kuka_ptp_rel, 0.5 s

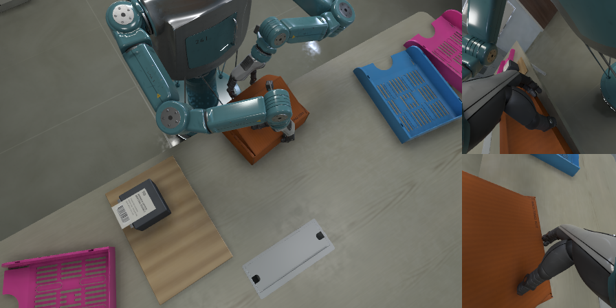R joints 87 9 -65 78 68 -96 14, 533 -14 848, -33 -32 -89, 57 68 -45, 96, tips 16 -11 123, 19 109 123, 4 106 125. L joints 76 32 -70 137 66 -73 4, 345 7 851, 13 0 -99, 3 100 0, 63, tips 18 -8 124, 21 -86 126, 5 -87 125. Torso joints 183. Base. Camera 791 -340 1744, -28 19 -94, 55 83 0

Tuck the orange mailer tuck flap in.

R: PTP_REL {A1 2.44, A2 -3.65, A3 -1.18, A4 -6.93, A5 1.39, A6 -2.69, A7 -5.50}
R: SET_index({index_x 1.6, index_y -3.3, index_z 1.1})
L: PTP_REL {A1 0.19, A2 0.89, A3 -0.06, A4 -3.46, A5 -1.75, A6 2.05, A7 -5.37}
L: GRIP(63.7)
L: SET_thumb({thumb_x -2.7, thumb_y 0.9, thumb_z 0.1})
